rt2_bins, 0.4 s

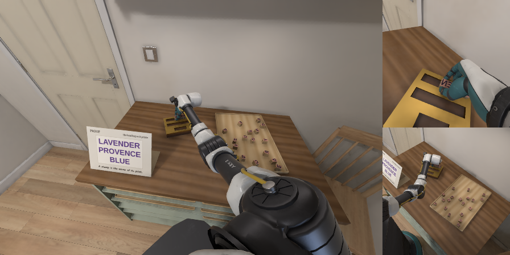R 654 -439 898, 14 29 -95, 91 -42 0, 9, tips 16 29 124, 16 63 125, 7 45 63, -10 43 55, -22 42 51. Base. Head -40 42. Camera 69 -58 1470, 55 -47 -69, -64 -77 2

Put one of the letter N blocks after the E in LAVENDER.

0 128 128 128 128 128 128 233 127 113 132 126 143 133 128 128 128 128 128 128 128 128 128 128 128 128 128 128
